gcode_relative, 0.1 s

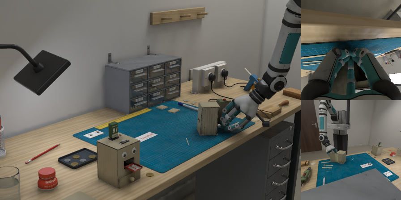R 545 327 27, 11 65 -75, -9 76 64, 8, tips 0 -12 146, 10 -3 146, 7 9 146, -7 9 146, -10 -3 146. Camera -949 709 618, 95 -6 -31, -6 -100 1

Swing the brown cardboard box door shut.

G91 G1 X0.2 Y3.2 Z0.0 A1.4 B-0.2 C-0.2 S0.0
